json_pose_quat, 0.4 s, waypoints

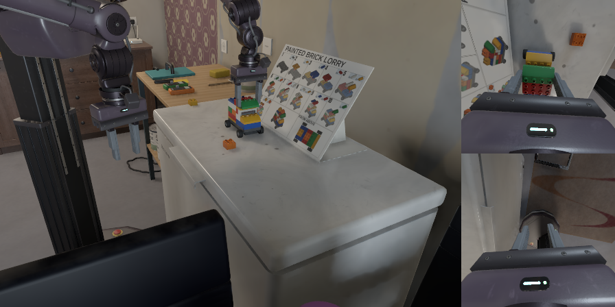R 361 -231 123, 0 0 -100, -51 -86 0, 38. L 532 223 117, 1 0 -100, -73 -68 0, 62. Base. Camera 802 -813 475, -27 84 -46, 95 31 0
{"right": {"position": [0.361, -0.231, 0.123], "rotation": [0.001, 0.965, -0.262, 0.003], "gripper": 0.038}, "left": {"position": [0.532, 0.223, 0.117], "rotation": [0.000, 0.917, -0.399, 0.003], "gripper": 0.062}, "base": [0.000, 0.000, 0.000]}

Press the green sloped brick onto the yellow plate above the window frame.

{"right": {"position": [0.362, -0.231, 0.123]}, "left": {"position": [0.531, 0.223, 0.104], "rotation": [0.001, 0.917, -0.399, 0.002], "gripper": 0.052}}
